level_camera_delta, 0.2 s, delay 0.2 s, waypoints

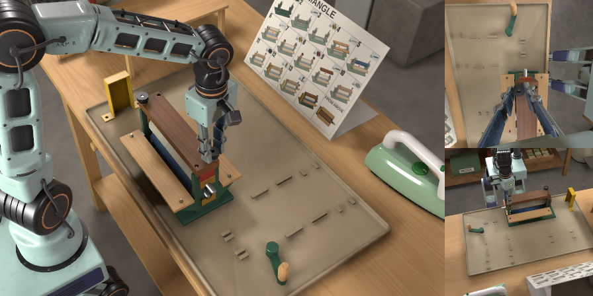R -20 888 779, 0 100 -1, -67 0 -74, 27. Base. Camera 1112, 0 75 66, 100 0 0

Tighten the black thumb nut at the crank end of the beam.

R501500500500602499495 B500500500
